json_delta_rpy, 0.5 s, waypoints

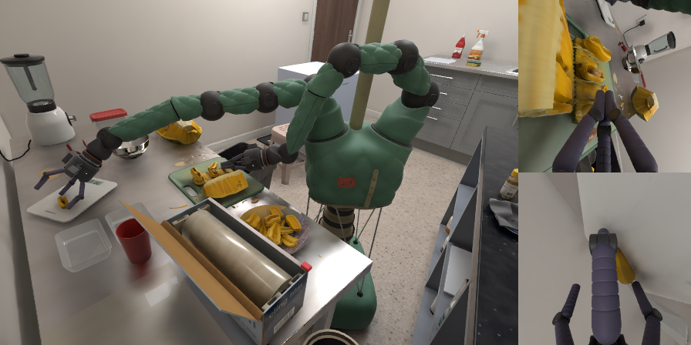R 427 -988 849, 61 -54 -58, -41 40 -82, 101. L 170 -507 850, 0 -96 -28, 0 -28 96, 2. Camera 1059 -299 1381, -85 -7 -53, -9 100 2

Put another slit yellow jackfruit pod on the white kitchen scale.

{"right": {"position": {"x": -28.3, "y": 46.7, "z": 54.9}, "rotation": {"roll": 0.0, "pitch": 1.3, "yaw": 7.0}, "grip": 0.60}, "left": {"position": {"x": 0.0, "y": 0.1, "z": -0.6}, "grip": 0.00}}
